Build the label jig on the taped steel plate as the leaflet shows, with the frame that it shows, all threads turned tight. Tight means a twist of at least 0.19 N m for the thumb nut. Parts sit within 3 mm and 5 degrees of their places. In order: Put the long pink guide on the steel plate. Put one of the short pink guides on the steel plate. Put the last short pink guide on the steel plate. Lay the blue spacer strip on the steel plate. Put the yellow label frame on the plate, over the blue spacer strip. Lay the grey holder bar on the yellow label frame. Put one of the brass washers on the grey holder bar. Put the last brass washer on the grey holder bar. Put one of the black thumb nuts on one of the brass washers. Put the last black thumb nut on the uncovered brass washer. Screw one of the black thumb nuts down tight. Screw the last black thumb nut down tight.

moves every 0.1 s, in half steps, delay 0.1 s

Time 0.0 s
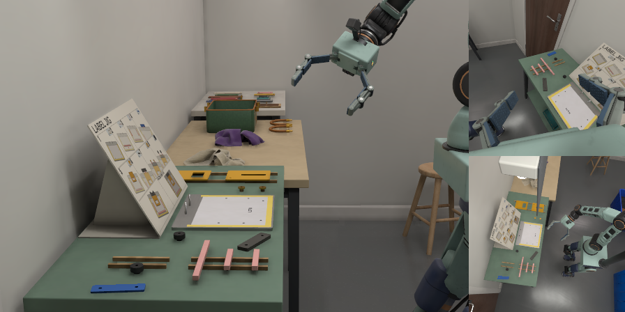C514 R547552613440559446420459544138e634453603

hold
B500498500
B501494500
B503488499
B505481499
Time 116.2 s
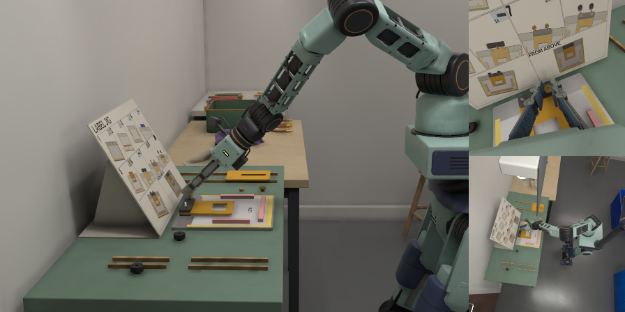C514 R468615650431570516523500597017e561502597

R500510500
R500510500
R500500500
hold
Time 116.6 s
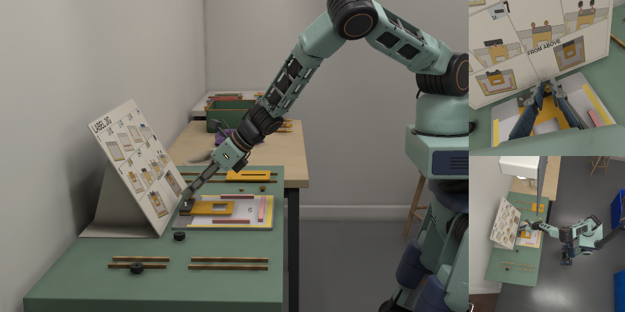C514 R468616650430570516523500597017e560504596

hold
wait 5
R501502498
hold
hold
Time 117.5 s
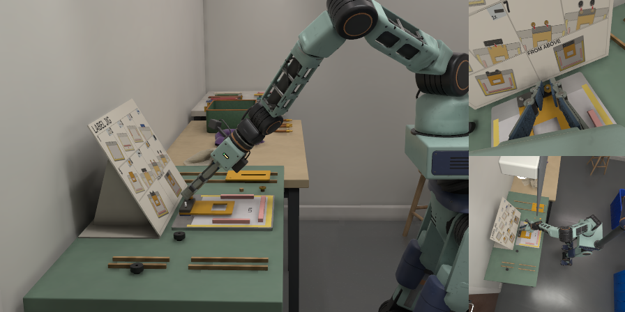C514 R468616650431570516523500597017e560504596

R501500502
hold
hold
R498500501
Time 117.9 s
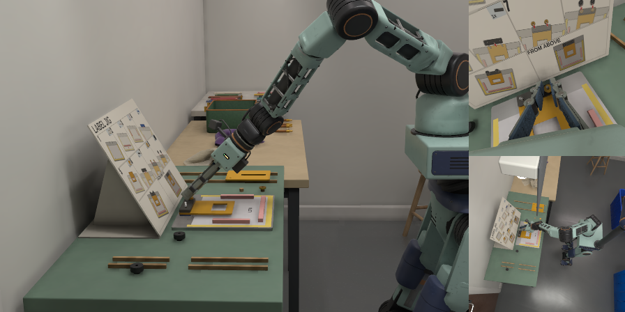C514 R468616650431570516523500597017e560504596

hold
R498500499
hold
R499500498
hold
R501500498
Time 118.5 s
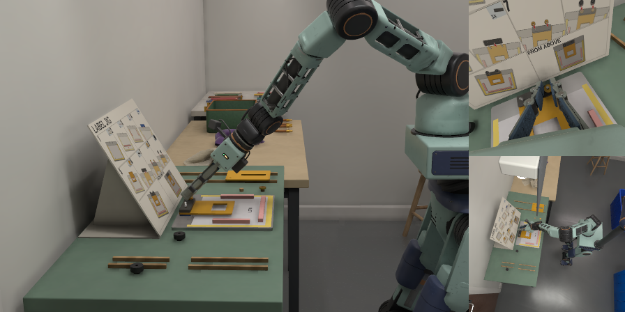C514 R468616650431571516523500597017e560504596

hold
R500502500
R500506500
R500508500
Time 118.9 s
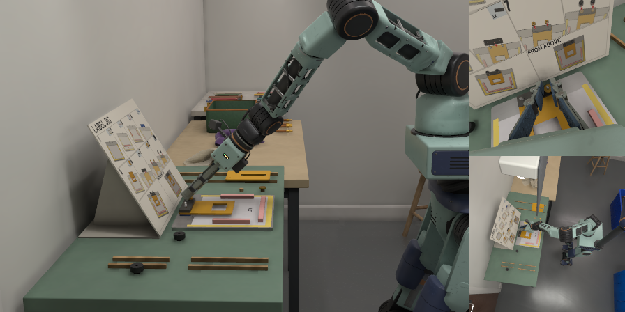C514 R468617650431570516523500597017e560504596

R500506500
hold
hold
R500504500499500498517
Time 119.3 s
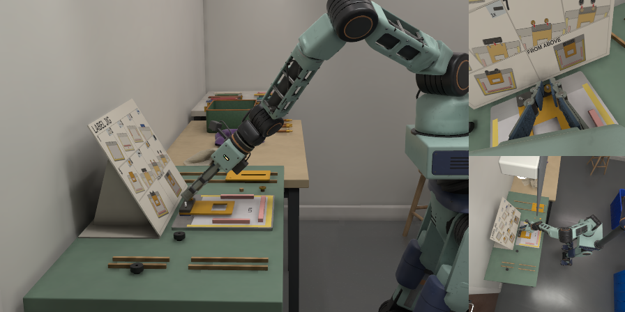C514 R468617650430570516523500597017e560505595

R500500500
hold
hold
hold
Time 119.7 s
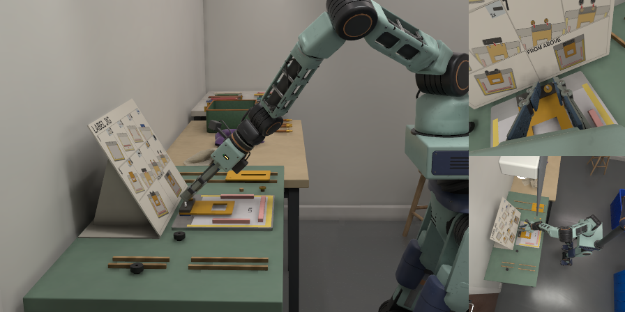C514 R468617650431571516523500597034e560504596

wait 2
R502494499
R506486500
R513470502
R523460506
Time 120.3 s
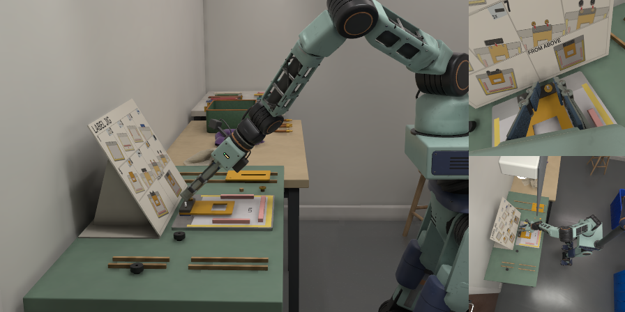C514 R469616650431571516523500597035e561503596

R539460519500502500500
R557468537500504500500
R573480553500504500500
R582488565500506500500
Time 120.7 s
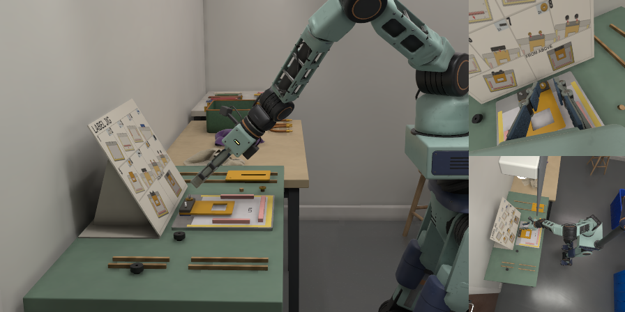C514 R477608654431571517524500597035e566494597

R586496570500506500500
R586502570502506499505
R587506572502506499500
R583508569500508500500
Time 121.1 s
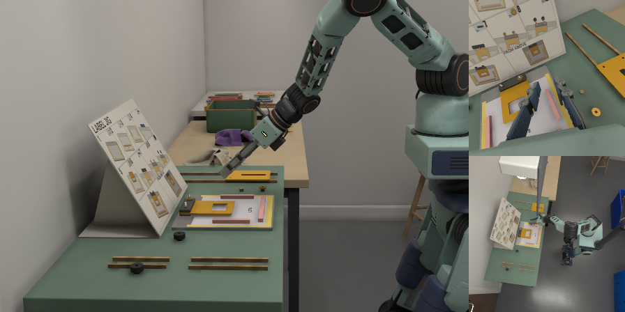C514 R496606668432570520528500596035e566492599

R583514567499508498500
R574514559
R553512543500504500500
R531508526
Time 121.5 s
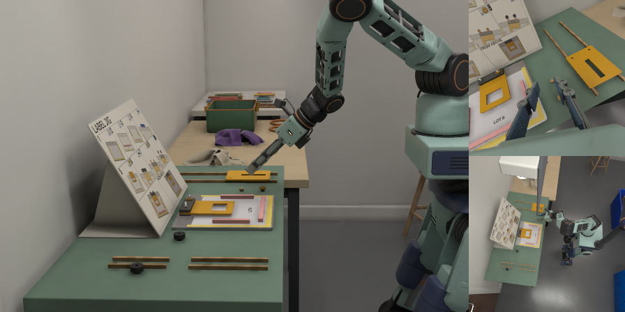C514 R513608682433571522532500595040e559495606

R514504511
hold
hold
hold
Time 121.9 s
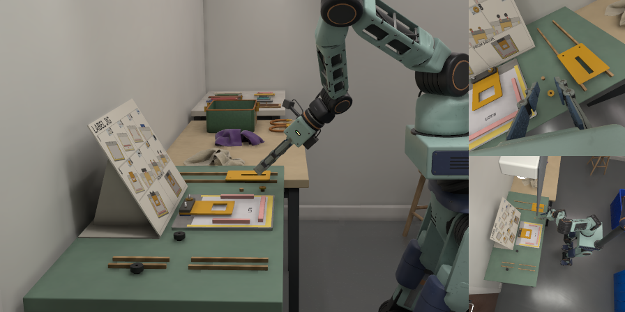C514 R518609685433570523533500594040e557498608

R500508500
R500520500
R500532500
R500538500
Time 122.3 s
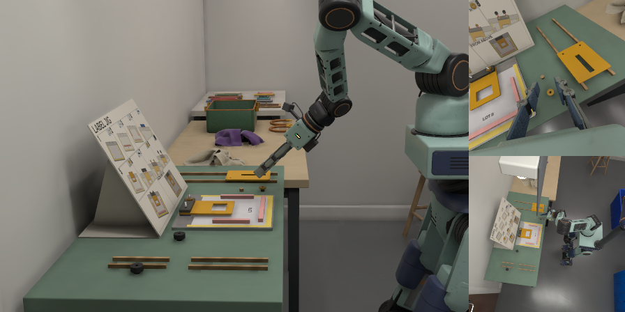C514 R518612685433570523533500594040e555500608

R500536500
R500530500
R500522500
R500516500
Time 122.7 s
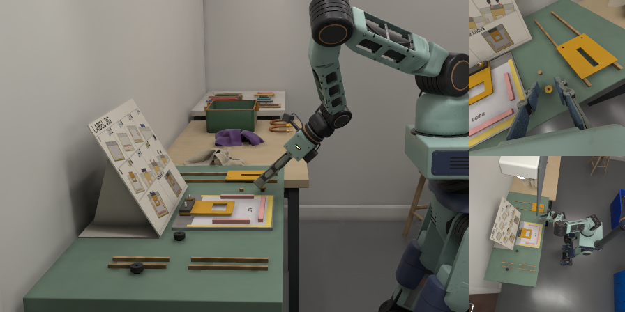C514 R518619685433570523533500594040e551508608

hold
hold
R500500500500500500460
hold
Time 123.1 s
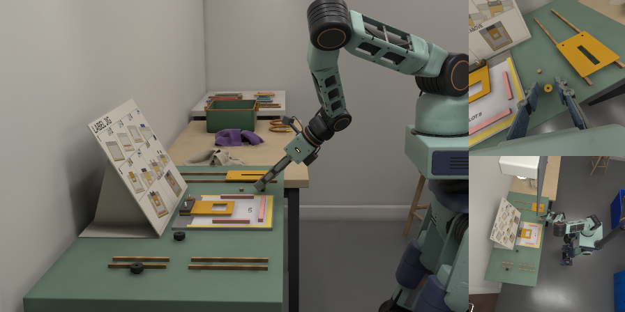C514 R518621685433570523533500594040e550510608

hold
hold
hold
hold
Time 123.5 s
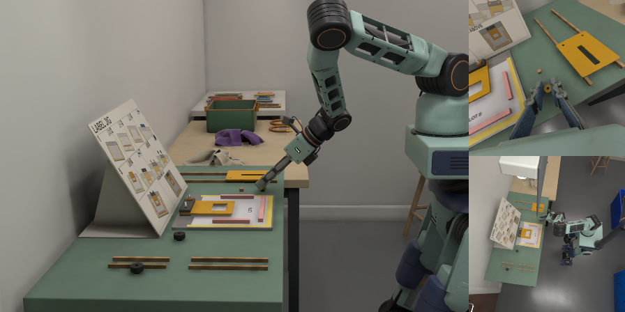C514 R518621685433571523533500594018e550510608

R500498500
R500490500
R502478499
R502464499
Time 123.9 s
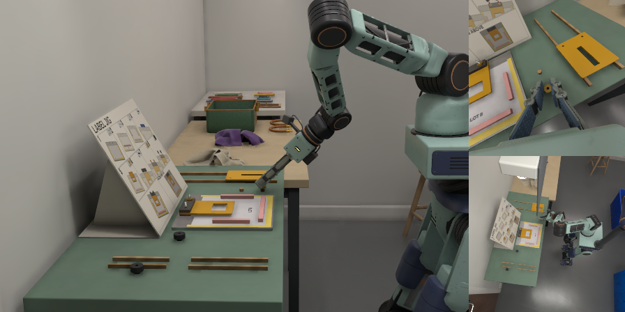C514 R518619686433570523533500594017e550509608

R500454500
R498458501
R500470500
R500486500
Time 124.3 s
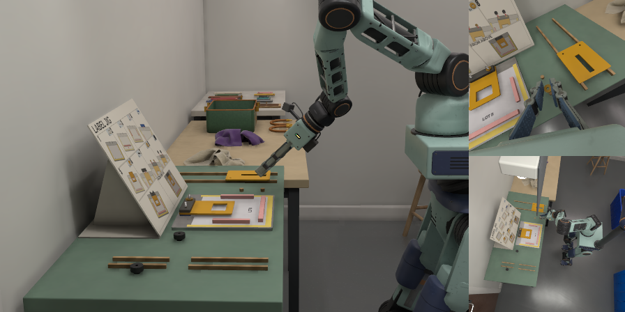C514 R518611685433571523533500594017e555500608

hold
hold
hold
R488498489
R476494476
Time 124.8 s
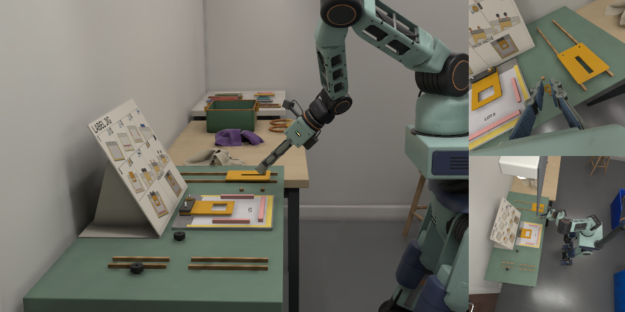C514 R518610685433571523533500594017e556498608

R456490453500498500500
R438486433500496500500
R424486421500494500500
R420486415500494500500
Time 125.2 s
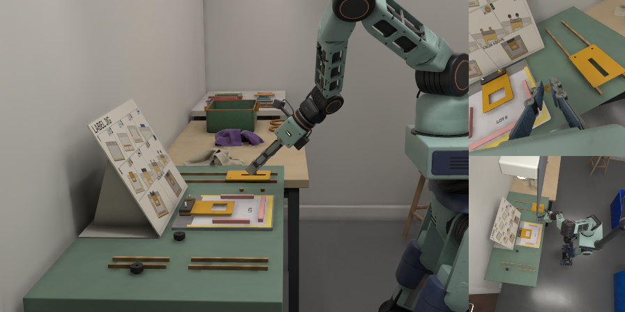C514 R509608676433571522532500595017e563494601

R420490415500496500500
R420496415500496500500
R418500416500494500500
R420504414500494500500
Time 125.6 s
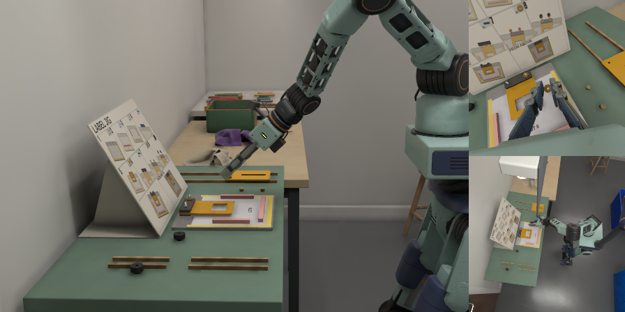C514 R491606658432571520528500596017e571491594

R420508415500494500500
R426512420499494502500
R436516434
R453520449500496500500
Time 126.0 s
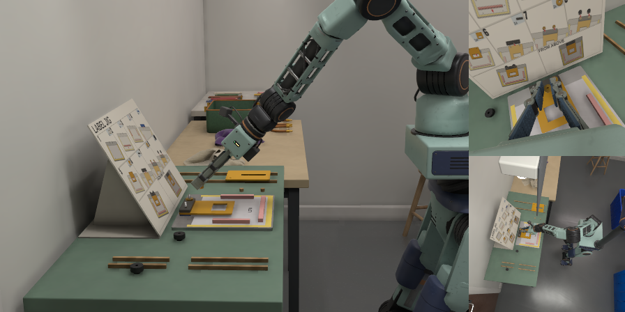C514 R474608640432571518525500597017e570495591

R475518472
R490512488
R498506499
hold
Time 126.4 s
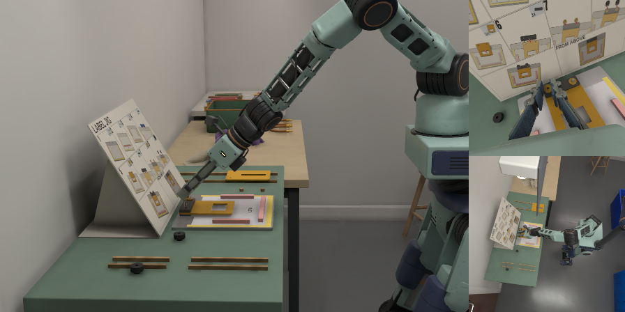C514 R467611633432571517523499597017e568499590

hold
hold
hold
hold
R500504500
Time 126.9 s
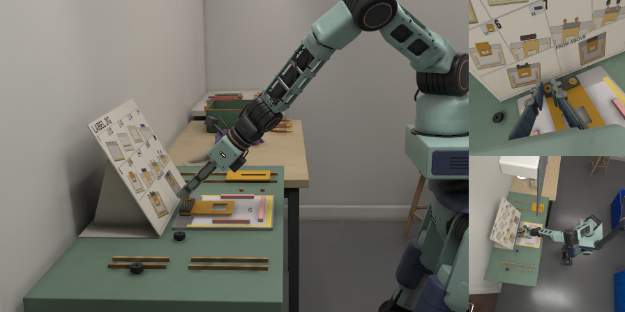C514 R467612633431571516523500597017e568499590

R500508500
R500508500
R500508500
R500510500
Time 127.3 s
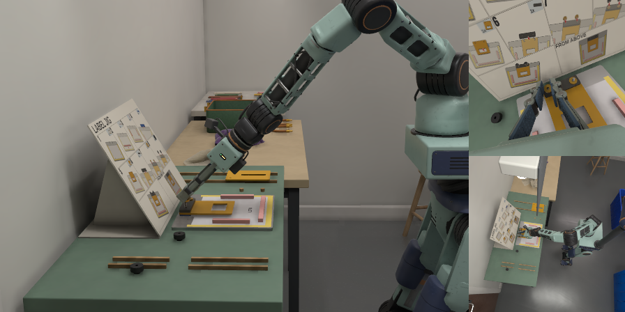C514 R467613633431571517523500597017e568501589

R500510500
R500510500
R500510500
R500510500
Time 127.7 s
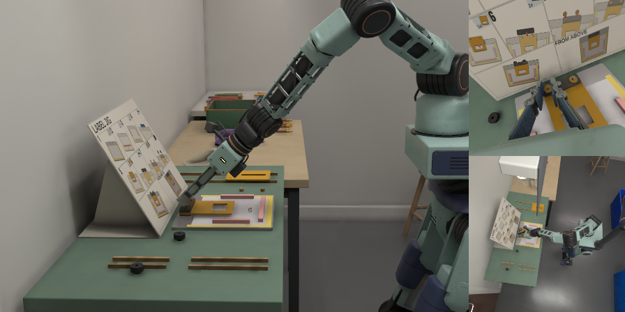C514 R467615633431571517523499597017e567503588

R500510500
R500510500
R500510500
hold
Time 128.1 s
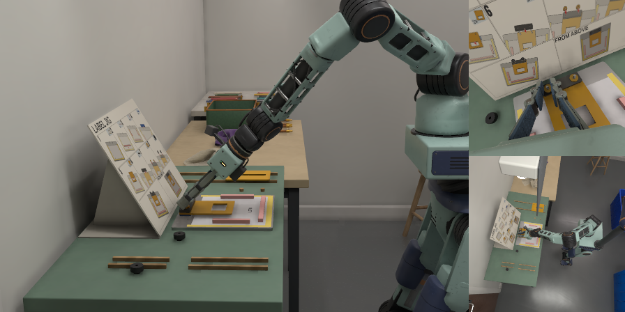C514 R467617633431571516523500597017e566505588

R500500500500500500500
hold
hold
hold
hold
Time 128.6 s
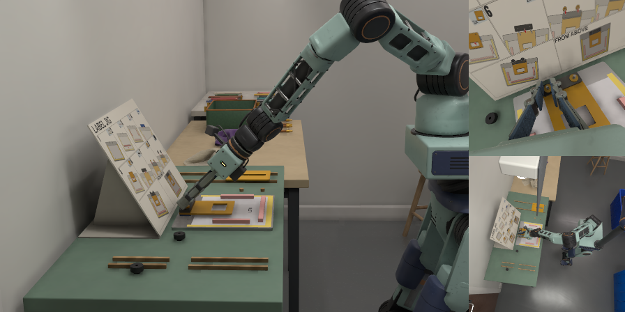C514 R467617633431571516523500597017e566505587

hold
R500500500500500500517
hold
hold
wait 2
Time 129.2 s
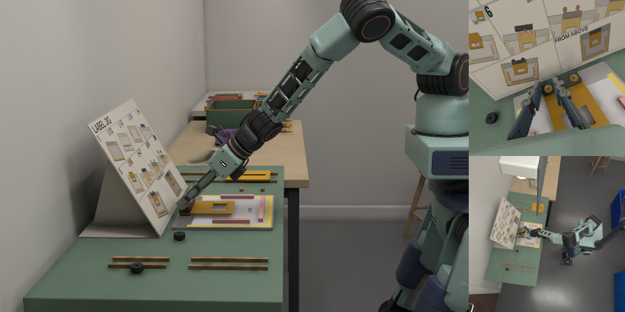C514 R467617633431571516523500597034e566505587

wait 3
R502496499
R506488498
R509472495500498500500
R513462488500496500500
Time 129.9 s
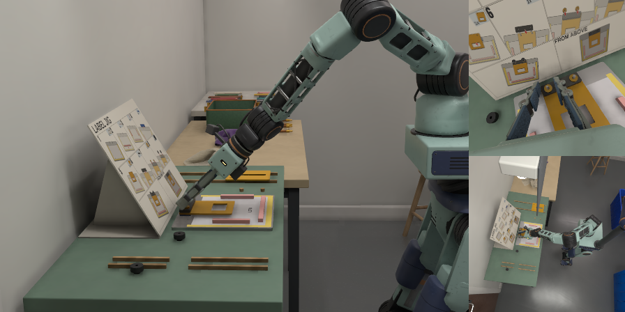C514 R467616633431571516523500597035e567504587

R512460471500488500500
R510468451501480502500
R506478429499472504500
R503488413499466504511
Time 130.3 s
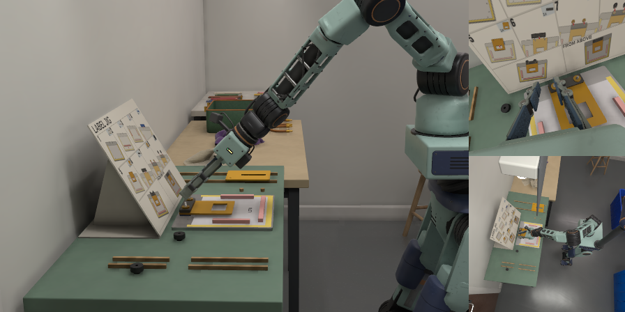C514 R470608627429570510514500599035e572496588

R501498406499462504500
R501508406500462506500
R502514410500464506500
R503514420499468504500
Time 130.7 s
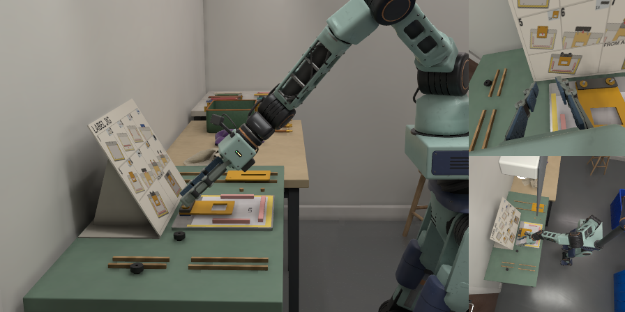C514 R471607607427567491487500599046e576497584

R502512445499476502500
R501508468500486500500
R500504485500494500500
hold
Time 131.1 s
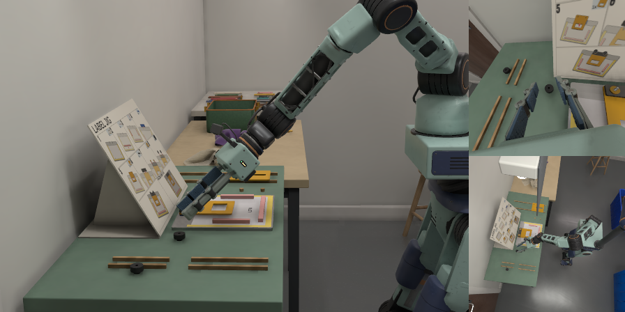C514 R471610594428566477470500595046e576500582

hold
hold
R498510501
R494520502
R490532501
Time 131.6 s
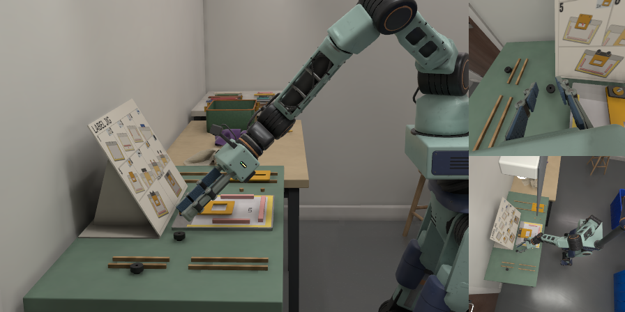C514 R471610594428566477469500595046e575501582

R487536500
R487536500
R489530499
R491522498
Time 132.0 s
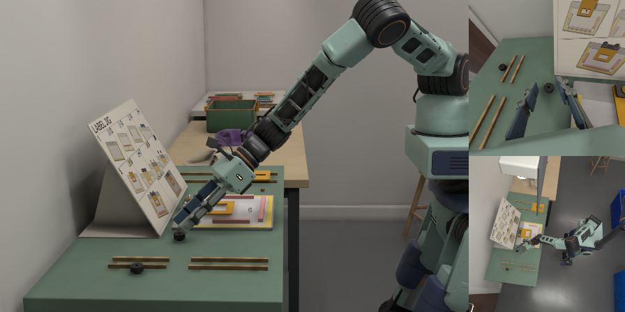C514 R468618594428566477469500595046e572508580

R495516497
hold
R500502500
hold
